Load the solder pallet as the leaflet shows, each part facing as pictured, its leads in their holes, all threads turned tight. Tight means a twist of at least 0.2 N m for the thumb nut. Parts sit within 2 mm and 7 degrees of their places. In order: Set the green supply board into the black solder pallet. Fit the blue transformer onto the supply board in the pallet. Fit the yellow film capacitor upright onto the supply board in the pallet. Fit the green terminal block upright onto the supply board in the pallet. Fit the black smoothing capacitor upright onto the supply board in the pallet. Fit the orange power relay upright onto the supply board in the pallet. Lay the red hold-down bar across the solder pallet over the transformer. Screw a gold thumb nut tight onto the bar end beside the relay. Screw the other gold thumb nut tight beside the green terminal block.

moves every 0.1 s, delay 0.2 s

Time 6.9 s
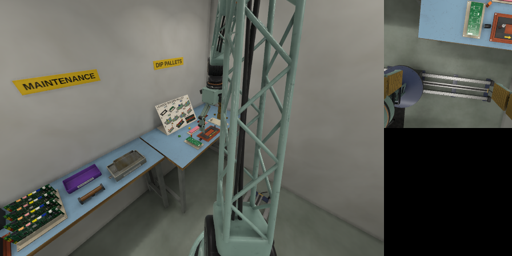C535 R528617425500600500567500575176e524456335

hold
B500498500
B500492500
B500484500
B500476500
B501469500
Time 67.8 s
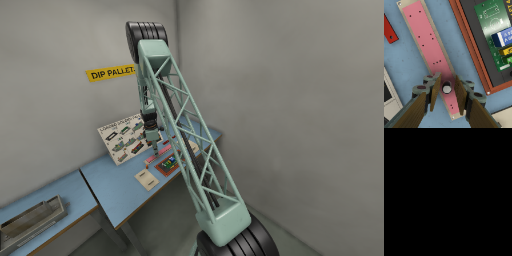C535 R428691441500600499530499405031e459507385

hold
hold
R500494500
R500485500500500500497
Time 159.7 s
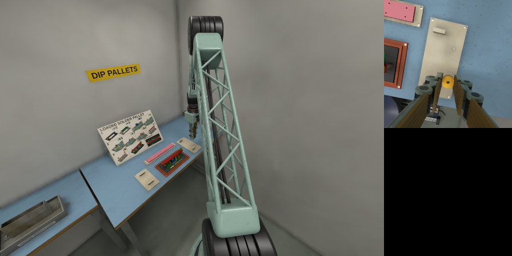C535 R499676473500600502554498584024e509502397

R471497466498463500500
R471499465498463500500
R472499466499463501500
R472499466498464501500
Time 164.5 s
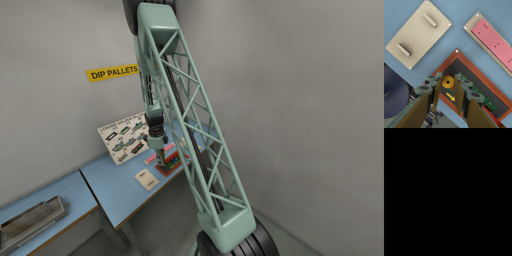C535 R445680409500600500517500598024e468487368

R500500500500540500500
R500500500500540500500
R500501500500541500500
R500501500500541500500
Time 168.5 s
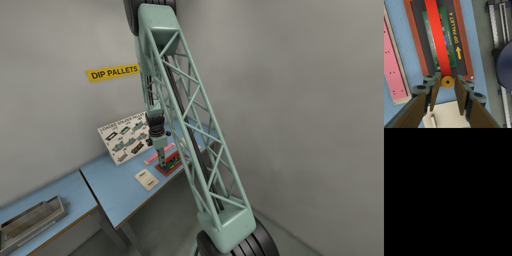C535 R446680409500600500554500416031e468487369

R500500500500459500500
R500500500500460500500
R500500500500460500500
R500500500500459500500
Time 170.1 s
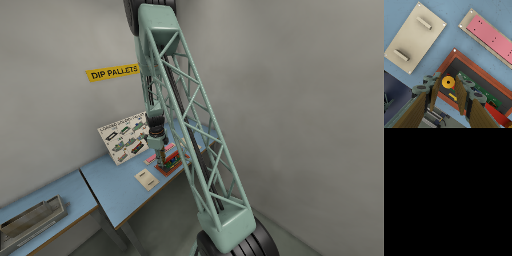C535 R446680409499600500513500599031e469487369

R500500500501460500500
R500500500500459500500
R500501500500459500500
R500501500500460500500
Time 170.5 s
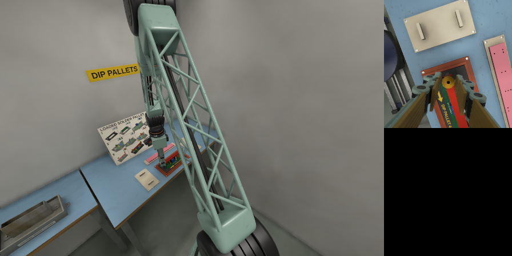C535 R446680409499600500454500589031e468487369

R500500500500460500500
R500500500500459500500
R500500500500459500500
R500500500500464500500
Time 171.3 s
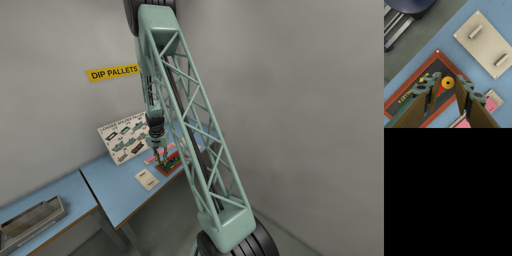C535 R446680409500600500400500507031e468487369

R500500500500506500500
R500500500500519500500
R500500500500533500500
R500500500500540500500
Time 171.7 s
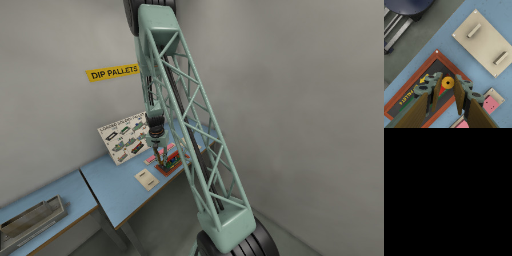C535 R446680409500600500401500514025e468487369

R500500500500541500500
R500500500500541500494
R500500500500541500500
R500500500500541500500
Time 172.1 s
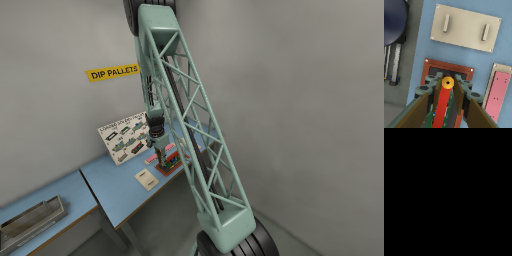C535 R446680409499600500425500566024e468487369

R501500500500541500500
R501500500500541500500
R500500500500540500500
R500500500500540500500
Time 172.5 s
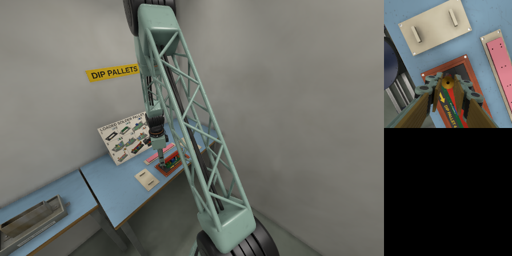C535 R446680409500600500477500597024e468487369

R500500500500541500500
R500500500499541500500
R500500500499541500500
R500500499500541500500
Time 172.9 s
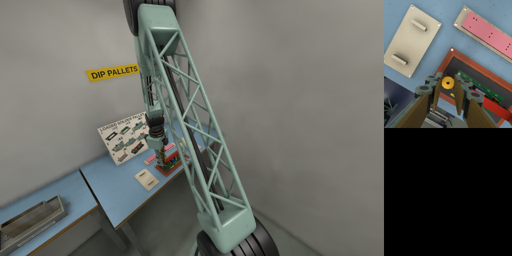C535 R446681409500600500537500593024e468487369

R500500499500540500500
R500500500500540500500
R500500500500541500500
R500500500500541500500
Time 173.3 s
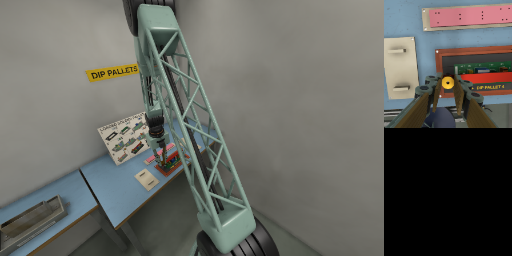C535 R446681409500600500584500555024e468487369

R499500500500541501500
R499500500500540501500
R499500500500540500500
R499500500500541500500
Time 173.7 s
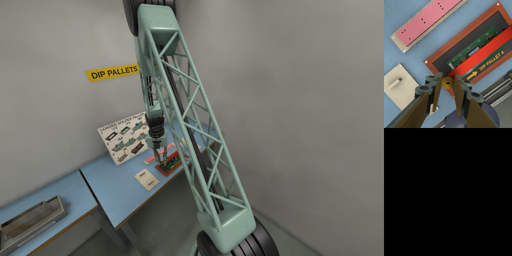C535 R446681409500600500600500497024e468487369

R499500500500541501500
R499500500500541501500
R499500500500541500500
R499500500500540500500
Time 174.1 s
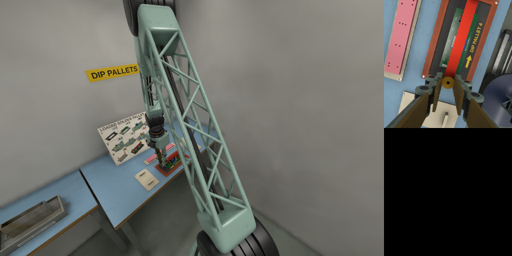C535 R446681409500600500580500440024e468487369

R499500500500540501500
R499500500500541501500
R499500500500541501500
R499500500500541501500
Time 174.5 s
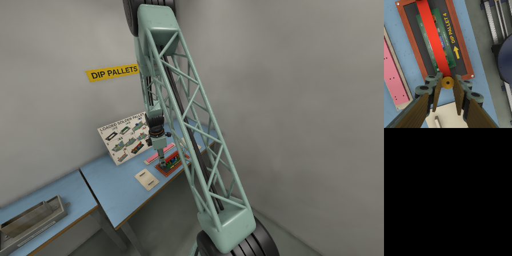C535 R446681409500600500532500405024e468487369

R499500500500541501500
R499500500500540500500
R499500500500540500500
R499500500500541501500
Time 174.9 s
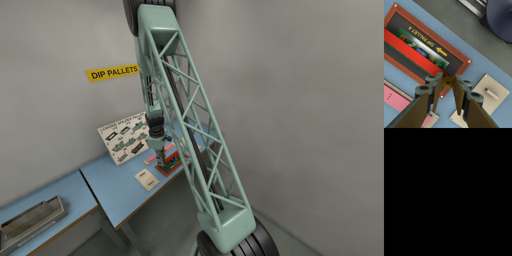C535 R446681409500600500471500404024e468487369

R500500500500536501500
R500500500500521500500
hold
hold
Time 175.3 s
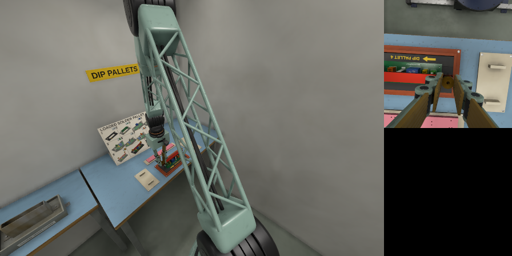C535 R446681409500600500426500433024e468487369

R500500500500498500510
R500500500500494500507
R500500500500481500500
R500500500500467500500
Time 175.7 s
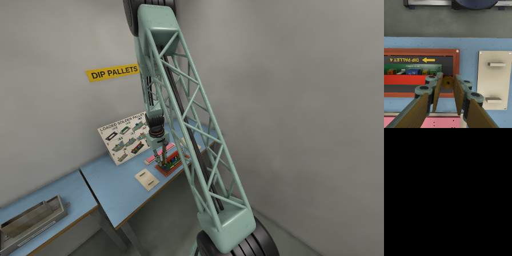C535 R446681409500600500426500433028e468487369

R500500500500460500500
R500500500500459500500
R500500500500459500500
R500500500500459500500
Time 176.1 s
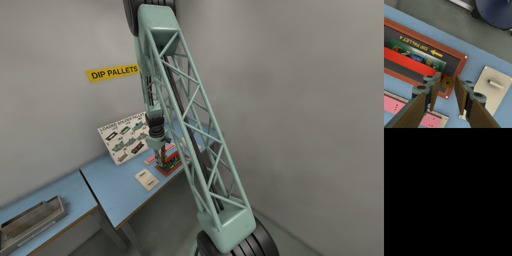C535 R446681409500600500465500406031e468487369

R500500500500459500500
R500500500500459500500
R500500500500460500500
R500500500500460500500
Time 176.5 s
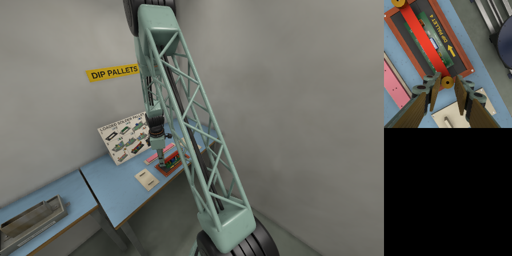C535 R446681409500600500526500403031e468487369

R500500500500459500500
R500500500500459500500
R500500500500460500500
R500500500500460500500
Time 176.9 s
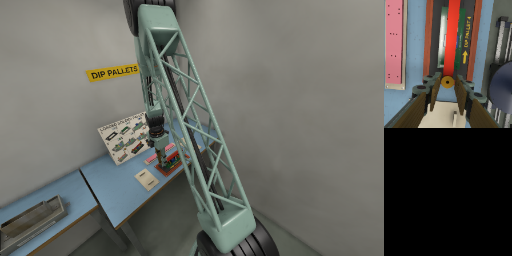C535 R446681409500600500577500436031e468487369

R500500500500460500500
R500500500500459500500
R500500500500459500500
R500500500500460500500
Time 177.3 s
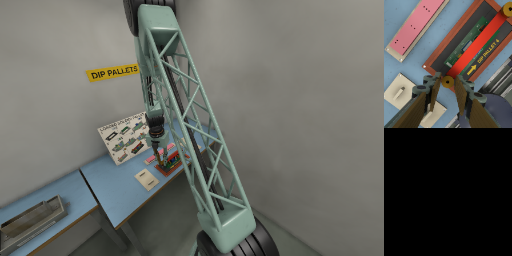C535 R446681409500600500600500491031e468487369

R500500500500460500500
R500500500500459500500
R500500500500459500500
R500500500500459500500
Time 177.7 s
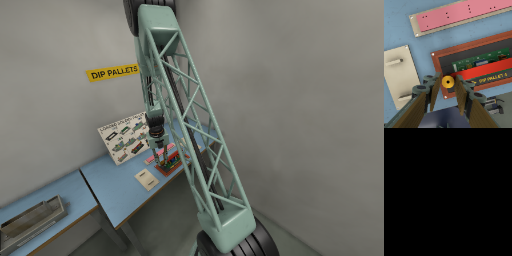C535 R446681409500600500587500550031e468487369

R500500500500460500500
R500500500501460500500
R500500500501460500500
R500499500500459500500
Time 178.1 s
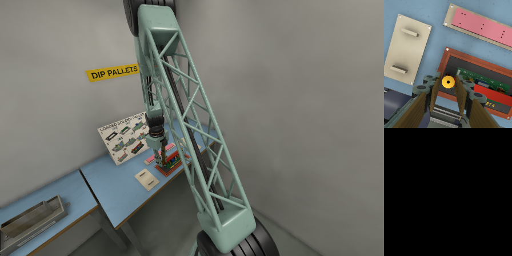C535 R446681409500600500542500591031e468487369

R500500501500459500500
R500500500500460500500
R500500500500460500500
R500500500500459500500
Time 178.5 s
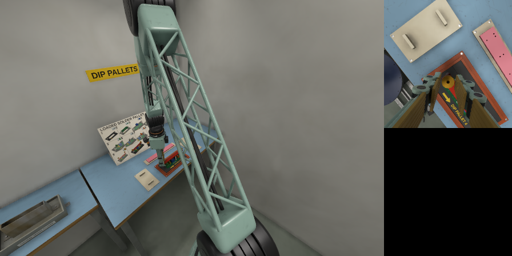C535 R446681409500600500482500598031e468487369

R500500500500459500500
R500500500500460500500
R500500500500460500500
R500500500500459500500
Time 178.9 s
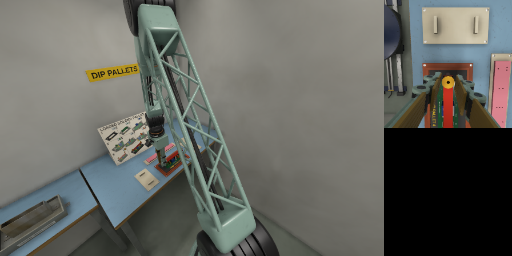C535 R446681409500600500429500571031e468487369

R500500500500459500500
R500500500500465500500
R500500500500480500500
hold
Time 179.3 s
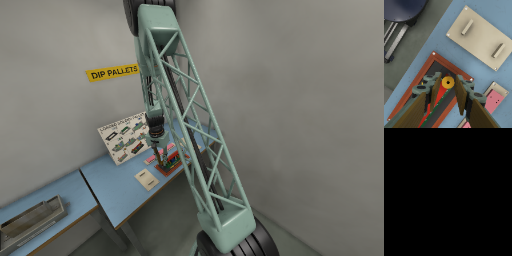C535 R446680409500600500402500518031e468487369

hold
R500500500500502500489
R500500500500505500500
R500500500500519500500
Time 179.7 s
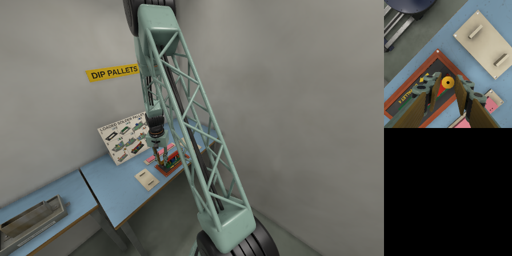C535 R446680409500600500400500507031e468487369

R500500500500534500500
R500500500500540500500
R500500500500541500494
R500500500500541500500
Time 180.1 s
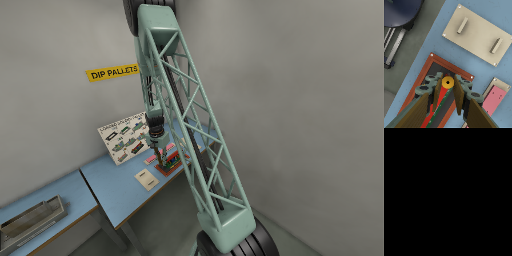C535 R446681409500600500409500541024e468487369

R500500500500541500500
R500500500500541500500
R501500500500540500500
R501500500500540500500
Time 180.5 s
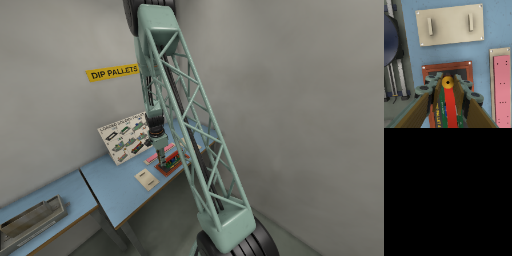C535 R446681409500600500449500586024e468487369

R500500500500541500500
R500500500500541500500
R500500500500540500500
R500500500500541500500
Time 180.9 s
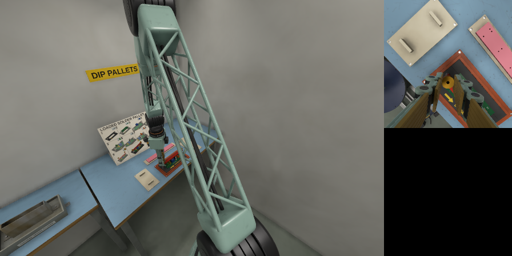C535 R446681409500600500507500600024e468487369

R500500500500541500500
R500500500500541500500
R500500500500540500500
R500500500500540500500
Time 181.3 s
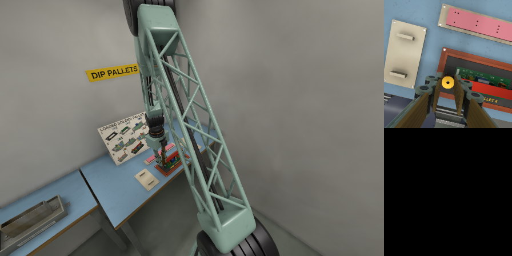C535 R446681409500600500563500577024e468487369

R500500500500541500500
R500500500500541500500
R500500500500540501500
R499500500500541501500
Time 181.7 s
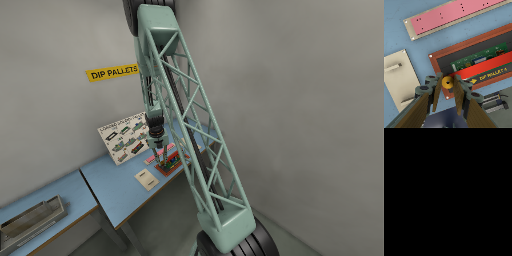C535 R446681409500600500596500527024e468487369

R499500500500541500500
R500500500500541500500
R500500499500540501500
R500500499500540501500
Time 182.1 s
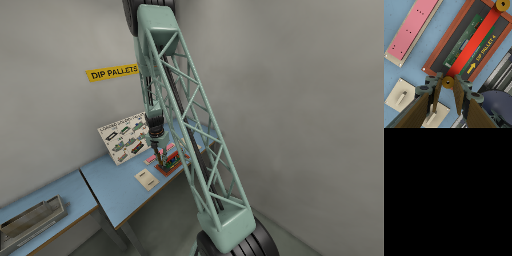C535 R446681409500600500594500467024e468487369

R500500500500541501500
R500500500500541500500
R500500500500540500500
R499500500500540501500
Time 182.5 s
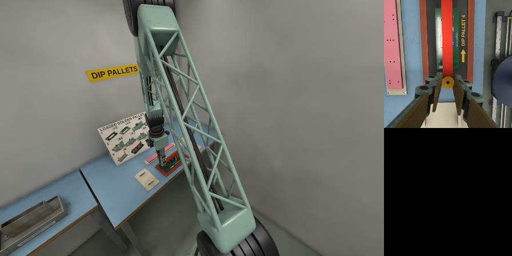C535 R446681409500600500558500419024e468487369

R500500500500541501500
R500500500500541500500
R500500500500541500500
R499500500500540500500
